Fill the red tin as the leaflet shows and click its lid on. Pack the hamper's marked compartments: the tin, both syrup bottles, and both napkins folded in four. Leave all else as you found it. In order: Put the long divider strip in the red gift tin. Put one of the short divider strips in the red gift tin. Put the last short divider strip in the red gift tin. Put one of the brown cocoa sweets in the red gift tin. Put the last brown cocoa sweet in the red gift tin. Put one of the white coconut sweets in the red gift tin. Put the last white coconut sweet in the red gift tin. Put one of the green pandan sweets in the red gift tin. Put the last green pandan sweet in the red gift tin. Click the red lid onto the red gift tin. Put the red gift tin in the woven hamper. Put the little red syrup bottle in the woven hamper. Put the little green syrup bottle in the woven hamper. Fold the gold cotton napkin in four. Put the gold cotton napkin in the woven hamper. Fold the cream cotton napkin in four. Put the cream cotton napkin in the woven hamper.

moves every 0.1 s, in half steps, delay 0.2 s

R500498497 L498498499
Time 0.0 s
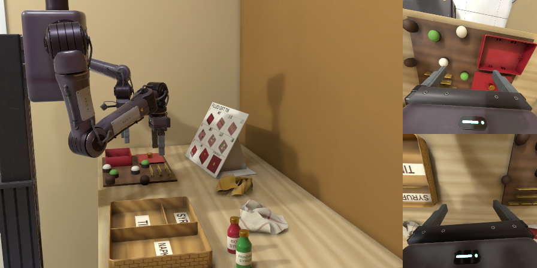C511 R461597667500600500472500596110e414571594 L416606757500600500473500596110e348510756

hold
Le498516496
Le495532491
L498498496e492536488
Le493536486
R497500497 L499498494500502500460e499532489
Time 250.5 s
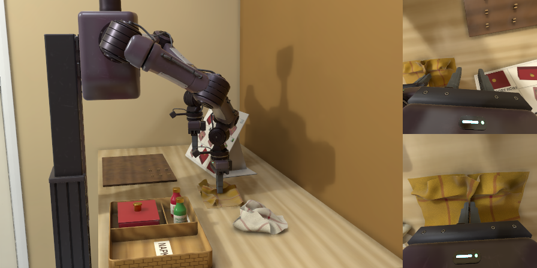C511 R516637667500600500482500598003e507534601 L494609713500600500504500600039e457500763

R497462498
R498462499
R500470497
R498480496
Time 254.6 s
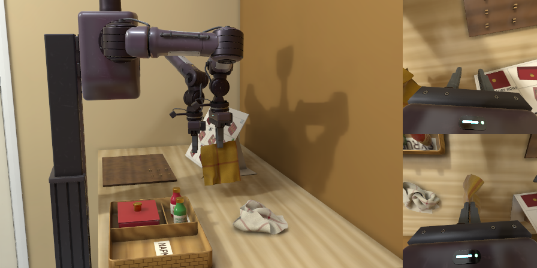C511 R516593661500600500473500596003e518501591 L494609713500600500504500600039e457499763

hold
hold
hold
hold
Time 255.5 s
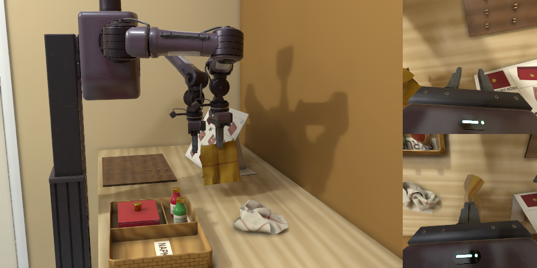C511 R516593661500600500473500596003e518501591 L494609713500600500504500600039e457499763

R501496481500492500500
R506496460500484500500
R511494439502476501500
R512492425500472500500
R514492419500468500500
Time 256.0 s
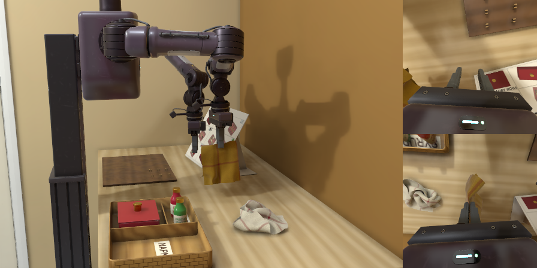C511 R517592657500600500467500594003e518501587 L494609713500600500504500600039e457499763

R515492417500466500500e488478427
R514492419500468500500 L498500499
R514492419500468500500
R514494419499468502500
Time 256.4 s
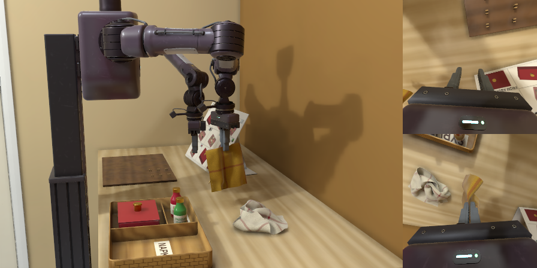C511 R520591640500600500446500584003e516497571 L494609712500600500504500600039e457499763

R514494419497468500500
R511494419498468499500
R510494421500468500500
R508496420500468500500e464488444
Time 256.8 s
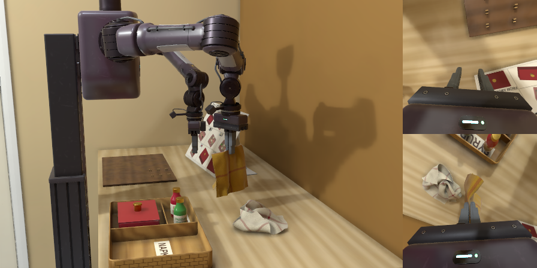C511 R524590623499600500427500569003e510495555 L494609712500600500504500600039e457499763

R505498417500468500500
R504498419500468500500
R501498420498468499500
R501498420498468499500
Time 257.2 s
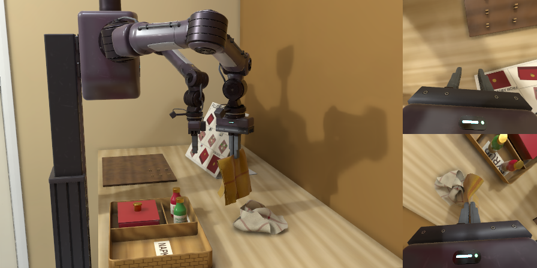C511 R526589605499600500413499549003e501493541 L494609712500600500504500600039e457499763

R501498420500468500500
R501498420500466500500
R497500422498466499500
R492502425498468499500
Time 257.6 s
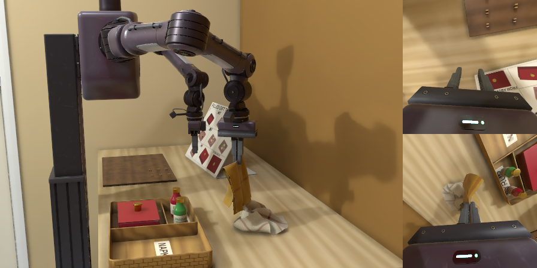C511 R527589587500600500404500526003e489494529 L494609712500600500504500600039e457499763

R486502431500468500500
R476502431500472500500
R464504430498478499500
R452508433497482500500
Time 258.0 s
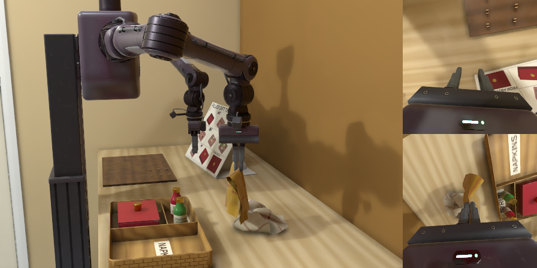C511 R525589571500600500400500502003e477496521 L494609712500600500504500600039e457499763

R445510439499484502500
R452508453500486500500
R466506468500490500500
R482502484
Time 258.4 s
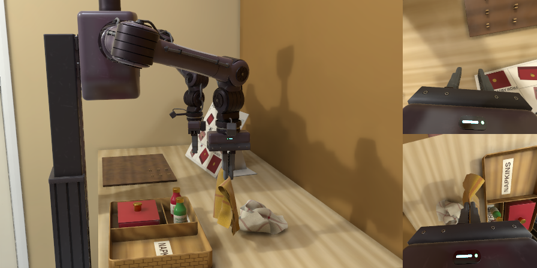C511 R515592554500600500401500486003e456501514 L494609712500600500504500600039e457499763

hold
hold
hold
hold
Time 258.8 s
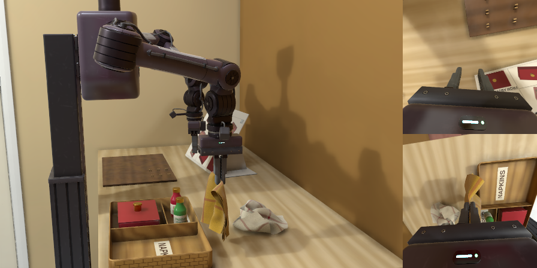C511 R512592551500600500402500483003e453501513 L494609712500600500504500600039e457499763

hold
R496498502
R495498504
hold
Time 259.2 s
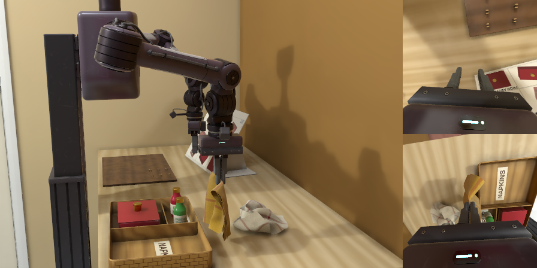C511 R512592551500600500402500483003e453501513 L494609712500600500504500600039e457499763

hold
hold
hold
hold
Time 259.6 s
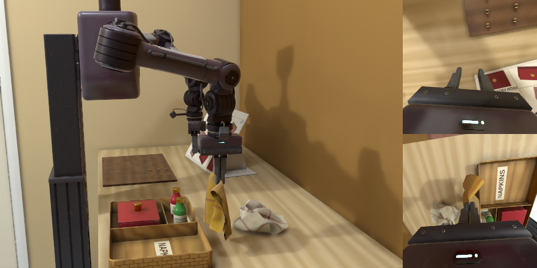C511 R511592552499600500402499483003e453501513 L494609712500600500504500600039e457499763

hold
hold
hold
hold
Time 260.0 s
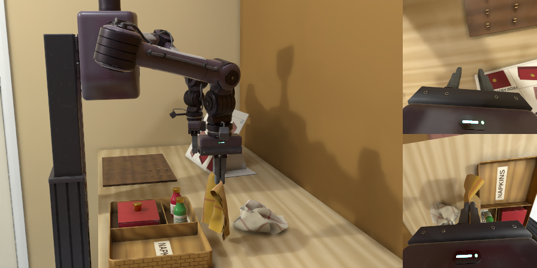C511 R511592552499600500402499483003e453501513 L494609712500600500504500600039e457499763

hold
hold
hold
hold
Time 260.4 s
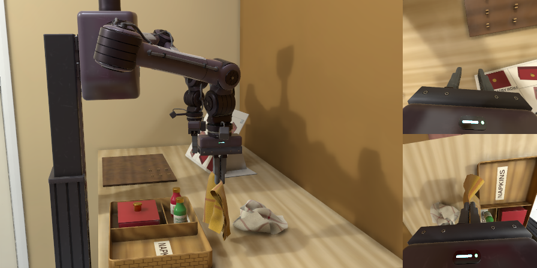C511 R511592552499600500401499483003e453501513 L494609712500600500504500600039e457499763

R492506501
R484516501
R477526501
R473534500
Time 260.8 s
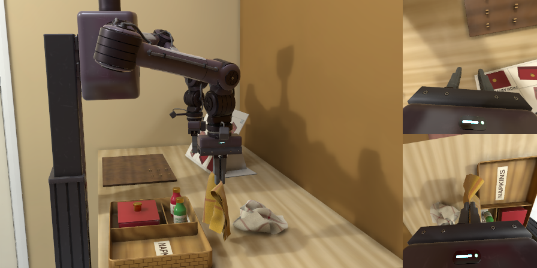C511 R511593552499600500402499483003e453501513 L494609712500600500504500600039e457499763

R467534498500498497500
R461528496501498496500
R456522496502500494500
R456520493502500494500
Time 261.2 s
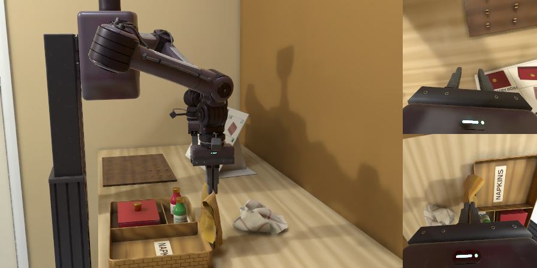C511 R505600551500600500402500482003e450501513 L494609712500600500504500600039e457499763

R456520493500500493500
R457522494500500493500
R459522495501500491500
R460522494501500491500
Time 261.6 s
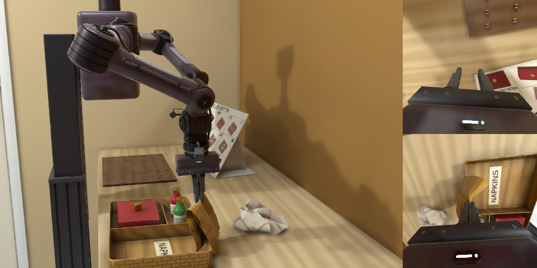C511 R496605550504600501402504482003e438501513 L494609712500600500504500600039e457499763

R459524493501500491500
R460526494501500491500
R460526494501500491500e473478507
R462526495501500491500e490468503
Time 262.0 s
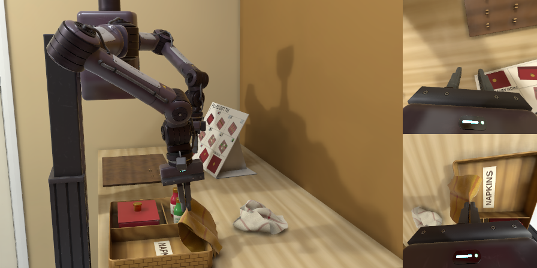C511 R487611548511599502402511483003e425499515 L494609712500600500504500600039e457499763

R462528495503500490500e502470501
R463530493503498490500e507476500
R465528494501500491500e514482498
R465528494501500491500e525488496
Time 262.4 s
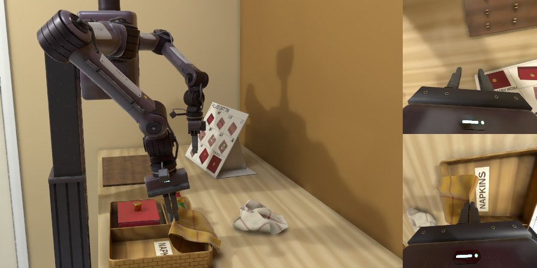C511 R478618547518598503403518483003e424493515 L494610712500600500504500600039e457500763

R465530494501500491500e535490493
R465530494503500490500e542500493
R466530493503500490500e557506492
R464530492500500490500e593518493
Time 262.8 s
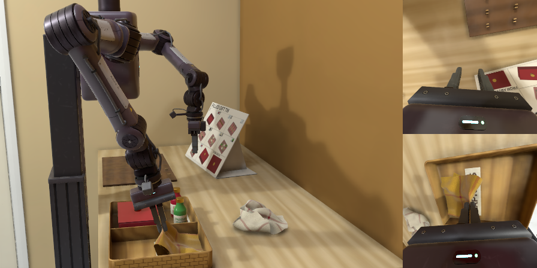C511 R471625546524597504405525483003e431491514 L494609712500600500504500600039e457500763

R466532496500500490500e604530496
R468532497501500491500e589544502
R475524497502500494500
R481516499501500496500
